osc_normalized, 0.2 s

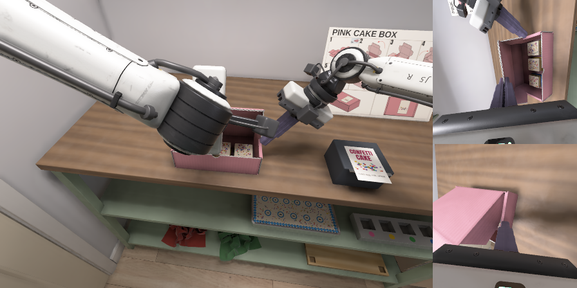R 557 -140 941, 6 51 -86, -9 -85 -51, 0. L 525 -1 1075, 83 -9 -54, -54 5 -84, 2. Base. Head 0 46. Camera 149 0 1342, 70 0 -72, 0 -100 0

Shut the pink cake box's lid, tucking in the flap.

[0.000, 0.000, 0.000, 0.000, 0.000, 0.000, 1.00, -0.002, 0.001, -0.018, -0.011, -0.191, -0.003, 1.00, 0.000, 0.000, 0.000, 0.000, 0.000]
